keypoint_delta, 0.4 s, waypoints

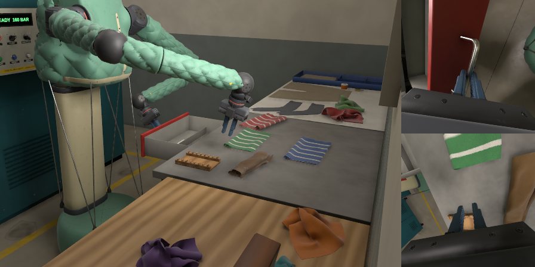R 118 487 1471, -23 97 12, 86 26 -44, 20. L -217 687 2061, 60 74 -31, -66 67 33, 12. Base. Camera 1393, 1 32 95, 100 -2 0

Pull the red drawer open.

R500500500500499501500499501 L500499499502499500497506503 B500500500
